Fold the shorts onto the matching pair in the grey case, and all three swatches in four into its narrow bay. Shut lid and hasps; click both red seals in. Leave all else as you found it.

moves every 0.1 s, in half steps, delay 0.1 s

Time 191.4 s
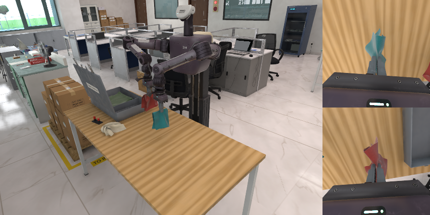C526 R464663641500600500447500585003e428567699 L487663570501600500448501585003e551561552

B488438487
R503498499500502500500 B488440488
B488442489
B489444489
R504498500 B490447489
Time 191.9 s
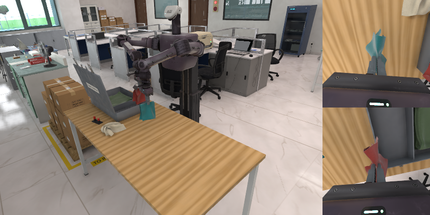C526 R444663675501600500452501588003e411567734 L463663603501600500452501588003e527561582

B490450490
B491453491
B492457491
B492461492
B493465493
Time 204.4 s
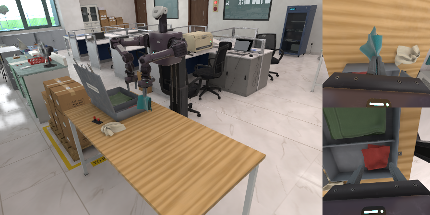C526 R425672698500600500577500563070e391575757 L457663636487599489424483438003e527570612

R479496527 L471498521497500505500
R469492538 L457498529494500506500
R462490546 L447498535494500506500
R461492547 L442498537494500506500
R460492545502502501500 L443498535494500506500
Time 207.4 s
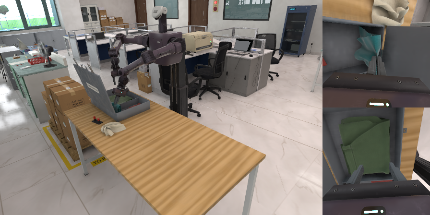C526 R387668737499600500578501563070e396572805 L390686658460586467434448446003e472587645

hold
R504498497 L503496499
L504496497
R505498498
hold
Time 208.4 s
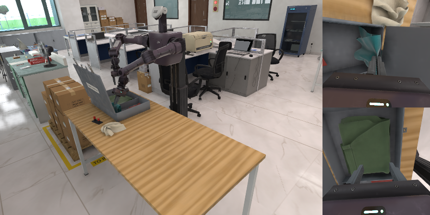C526 R387668737499600500578501563070e396572805 L390686658460586467434448446003e472587645

hold
L510504503
L514510507
L518516512499500502500
L523518517
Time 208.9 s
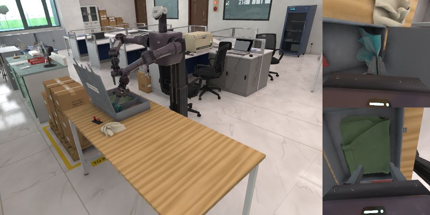C526 R387668737499600500578501563070e396572805 L391688659460585467434448446003e472587645

L526514519498500504500
L528510519
L528508519498500504500
L528508519
L530508520499500502500
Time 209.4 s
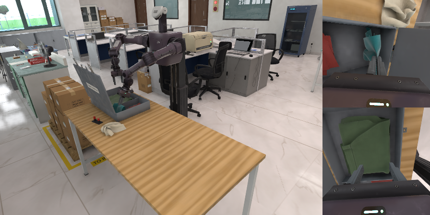C526 R387668737499600500578501563070e396572805 L398691664457584466435445447003e473590644

L527510521496500503500
L525512520e494508511
L525514520e495508509
L525518518e498514508
L526522516499498502500e500520509
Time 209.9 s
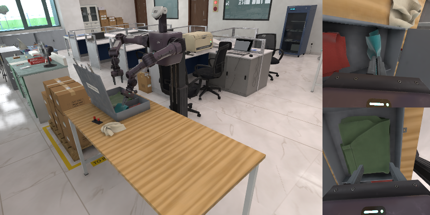C526 R387668737499600500578501563070e396572805 L404695670456583465436444448003e473592645

L523522517e500518509
L521522516499500502500e499518511
L519524515e497514510
L518526514e499518511
L517528511e502522510
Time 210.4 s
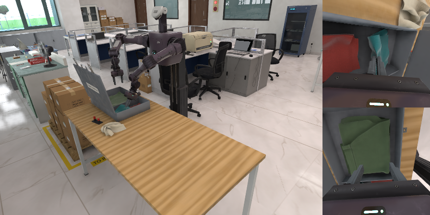C526 R387668737499600500578501563070e396572805 L410702674455582464437443448003e473597647

L516528508e499516511
L512524507e499514511
L510518507
L507510504
hold
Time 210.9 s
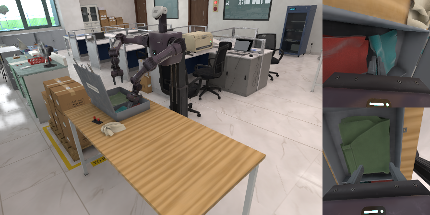C526 R387668737499600500578501563070e396572805 L412709676456582464437443448003e473602650

L503498499
hold
L503498499500500500512
L503496499
L504492500500502500527
L506488501
L507484504500500500533
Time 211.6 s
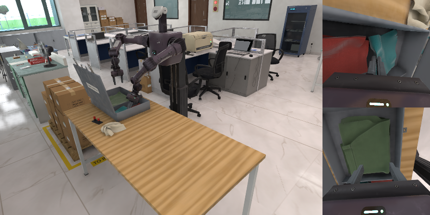C526 R387668737499600500578501563070e396572805 L413708676455582464436443448003e473601649

L510482507504500497500
L510480507506500494531
L512472507507500490500
L516462508511500488504
L515452510513500484500
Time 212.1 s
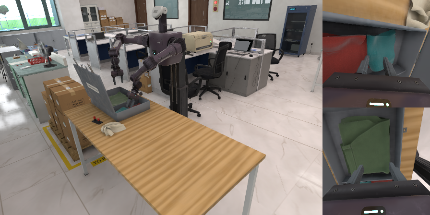C526 R387668737499600500578501563070e396572805 L415703678459585467434448446038e474599646

L514444507516500479500e503468481
L511434506519500476500e503460481
L504424500519500476500e504454480
L501420494519500476500
L500422487520498475500
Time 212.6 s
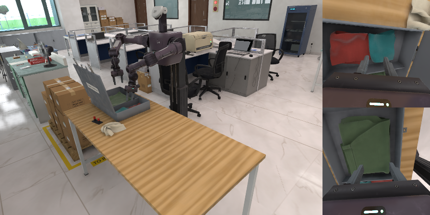C526 R387668737499600500578501563070e396572805 L417687679477595481426470440040e476589640

L504430480520500475500e503452490
L507442479519500476500e499440497
L507466488512500486500e495460502
L505488496505500496500
hold
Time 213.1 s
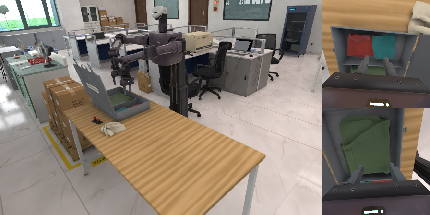C526 R387668737499600500578501563070e396572805 L417670675497600498422496437040e477576637

hold
hold
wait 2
L503502499
hold
hold
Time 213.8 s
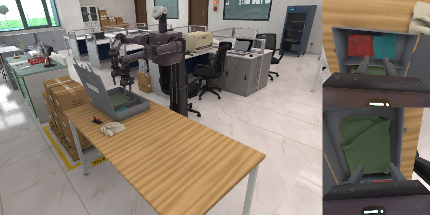C526 R387668737499600500578501563070e396572805 L417671675497600498422497437040e477576637

hold
B500503500
B502510500
L505498498 B503520500
R506496494 B505531501
B506541501
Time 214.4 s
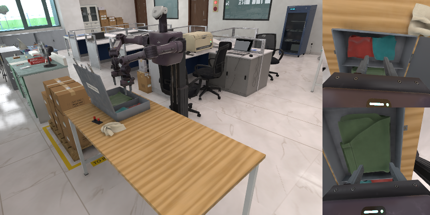C526 R389668734500600499578501563070e398572801 L419671672497600498422497437040e479576633

B508549501
B509555501
B509560502
B509563502
B510565501
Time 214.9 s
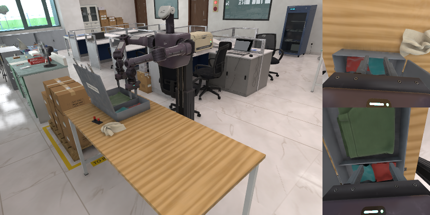C526 R403668708499600500577501563070e411572776 L434671646497600498423497437040e494576609

B510564501
B510562501
B509558502
B508552501
B507545501
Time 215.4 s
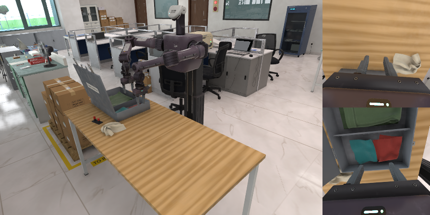C526 R421668676499600500577501564070e428572745 L452671615497600498423497436040e511576578

B506537501
B504527501
B502516500
B501507500
hold
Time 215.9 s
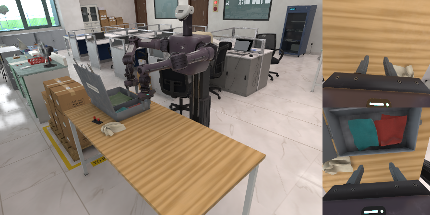C526 R430668659499600500577501564070e438572729 L462671598497600499423497436040e521576562

hold
hold
hold
hold
hold
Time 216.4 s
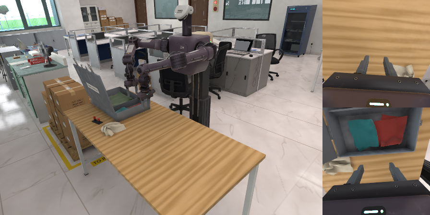C526 R430668661499600500577501564070e438572729 L461671599497600498423497436040e521577562

hold
hold
hold
R507498488500508500497 L507498495
R512500473500516500493 L514496487
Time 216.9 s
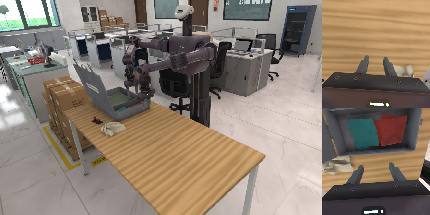C526 R430668660499600500577501564070e438572728 L461671599497600498423497436040e521576562

R517502459500524500500 L517494480e508476493
R519504451500530500488 L521494477e508464493
R516504449500532500500 L521494477501500498500e513474489
R514508453500532500492 L521494477
R511510454500532500500 L523496478
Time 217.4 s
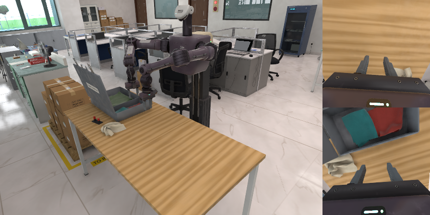C526 R433669649500600500590500544058e434572717 L465670594498600498423497436040e524571559

R511512454499532502495 L522494475501500498500
R509514457500534500500 L522494475
R506514458500534500495e494508452 L524496476500502500497
R503516461500532500500e496506452 L524496476
R501518464500532500496 L523496474503500499500
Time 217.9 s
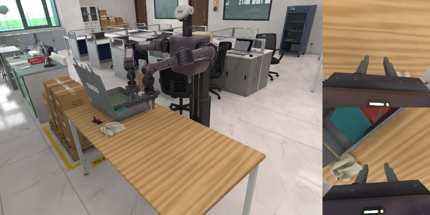C526 R435673637500600500599500513043e432575704 L470669587499600499423498437040e530570554

R500518466499532502500 L525498475
R497518467499532502495 L525498475
R496520469500532500500 L525496475
R494520472498532499500 L525498475
R489520474500532500500 L525500475501500498500
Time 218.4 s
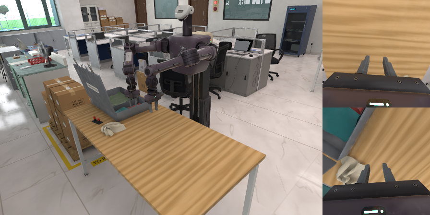C526 R434679627500600501598500482034e432579694 L476668580499600500423499437037e537569549

R482522475500532500500 L526498473
R470524471499532502500 L527498471
R462526469499532502500 L528498469
R456528468500532500500 L528498469
R453532468500532500500 L528500469e526492489
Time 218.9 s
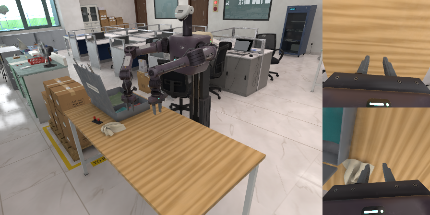C526 R427686619500600500588500453034e433585686 L483668572500600501423500437037e545568544

R453536468499532502500 L527500471
R456540472499534502500 L526498473
R462546478499532502500 L525498475
R468550483499530502500 L523498478
R479564489499518502500 L519498481
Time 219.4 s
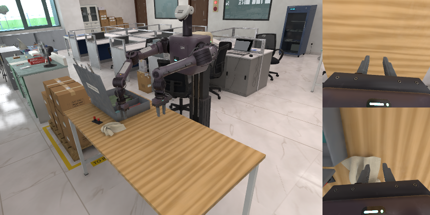C526 R414697611500600500569500428034e438594672 L489668564500600501423500437037e553567541

R488576493 L516498486
R494568499500500500500 L510500494
R499548502
R501522503 L502498501
hold
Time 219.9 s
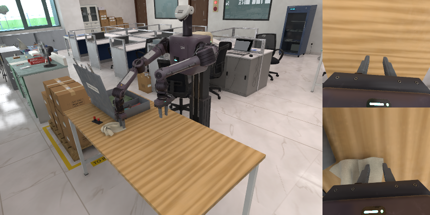C526 R410715608501600501563500423034e452607657 L492668560500600501423500437037e557567540

R502496508499500502500
hold
hold
hold
hold
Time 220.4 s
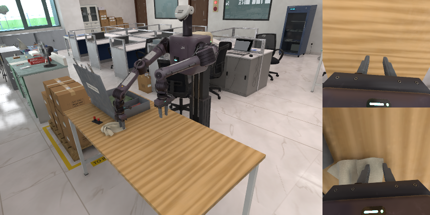C526 R410716608500600500563500423034e453608656 L492668560500600501423500437037e557567540

hold
L500498504
hold
hold
hold
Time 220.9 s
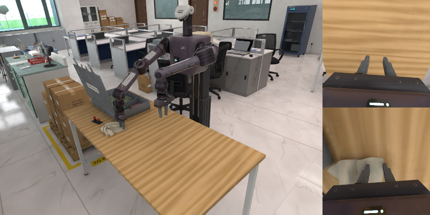C526 R410716608500600500563500423034e453608656 L492668560500600501423500437037e557567540

R507496508
R508498515
R505498521
R505498516
R504498509498500499500
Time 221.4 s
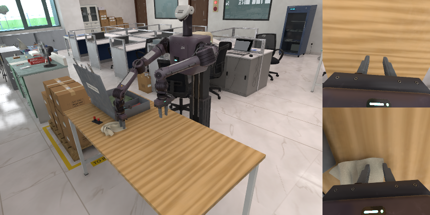C526 R410716610500600500563500423034e450607660 L492668560500600501423500437037e557567540

R504500505
hold
hold
R503498506
R503500506
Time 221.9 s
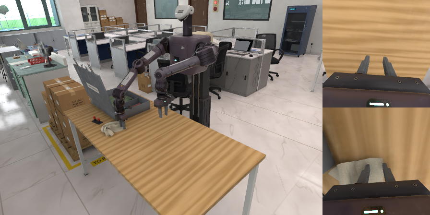C526 R410717610500600500563500423034e450607660 L492668560500600501423500437037e557567540

hold
R506500506
hold
R506498506500500500497
R506500506500500500492
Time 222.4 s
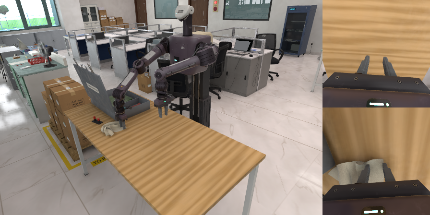C526 R410717610500600500563500423034e451608659 L492668560500600501423500437037e557567540

hold
hold
hold
R506500506
hold
R506500506498500499497
